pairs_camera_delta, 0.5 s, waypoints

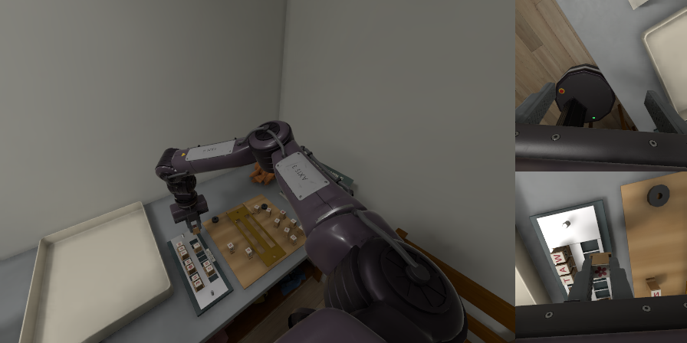R -227 202 701, 0 82 57, 87 -29 40, 19. L -469 324 188, 0 82 57, -1 -57 82, 110. Base. Camera 666, 0 -82 -58

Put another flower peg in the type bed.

R: position x=-20 y=+16 z=+1 rotation rx=+0.4 ry=-6.1 rz=-3.7 grip=-19 | L: position x=+1 y=-1 z=+0 | base forward=+0 left=+0 turn_left=+0.0
